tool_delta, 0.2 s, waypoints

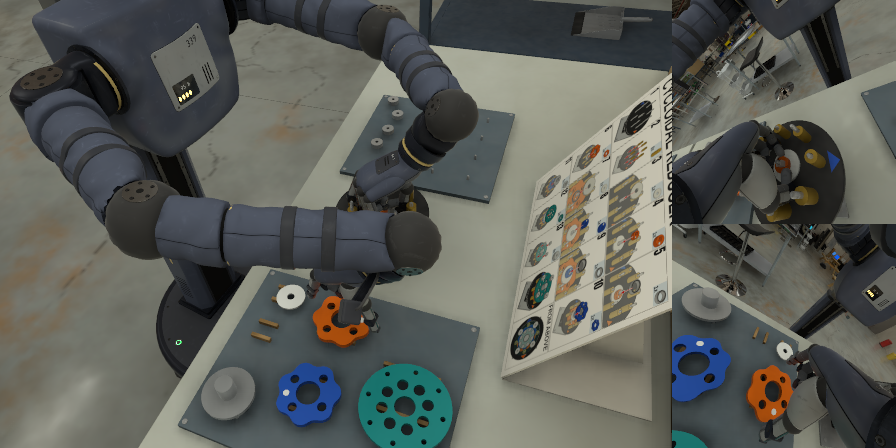R -54 660 442, 0 100 0, -83 0 56, 68, tips 16 -10 123, 15 104 124, 6 43 74, -10 40 66, -22 39 59. L 14 643 622, 0 100 0, 100 0 1, 10, tips 17 -29 107, 18 -63 108, 6 -45 65, -10 -42 58, -22 -41 53. Base. Camera 707, -7 73 68, 100 9 0

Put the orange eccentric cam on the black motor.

R500499500501499501499t500500500i500500500m500501499l500500500 L500500500500500500502t500502500i500498500m500500500r500500500l500500500 B500500500
